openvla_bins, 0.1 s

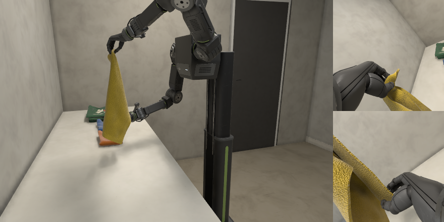R -264 61 1290, 3 30 -95, -100 2 -2, 19, tips 13 27 103, 18 56 104, 3 59 105, -10 60 102, -23 62 92. L -269 -298 1182, -37 84 39, 84 48 -25, 0, tips 17 -40 101, 18 -53 106, 2 -48 105, -11 -44 102, -23 -45 91. Base. Camera 1372, -2 -97 -24

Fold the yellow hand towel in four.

128 128 128 128 128 128 75 128 132 127 128 126 128 128 128 128 128 127 128 128 127 128 128 128 128 128 128 128 0 128 128 128 128 128 128 128 128 128 128 128 128 128 128 128 128 128 128
